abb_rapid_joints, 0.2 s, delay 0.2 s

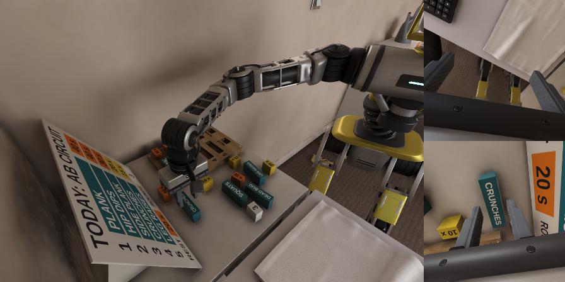R joints 76 50 -75 57 -100 89 -65, 540 -425 60, 0 0 -100, 95 -32 0, 36. L joints 122 28 -102 81 -63 98 -128, 472 133 308, 0 0 -100, 0 -100 0, 110. Torso joints 310. Base. Camera 801 -174 521, -67 -44 -60, -55 84 0
T_ROB_R: MoveAbsJ [76.0,49.8,-74.9,57.3,-100.0,88.8,-65.2], vmax, fine, tool0;
T_ROB_R: g_MoveTo 35.9;
T_ROB_L: MoveAbsJ [122.2,28.0,-101.8,80.8,-62.8,98.4,-128.2], vmax, fine, tool0;
T_ROB_L: g_MoveTo 110.0;
Set_torso [309.9];
Set_base [0.0,0.0,0.0];

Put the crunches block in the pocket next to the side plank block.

T_ROB_R: MoveAbsJ [74.9,49.7,-74.9,57.0,-100.1,87.5,-65.4], vmax, fine, tool0;
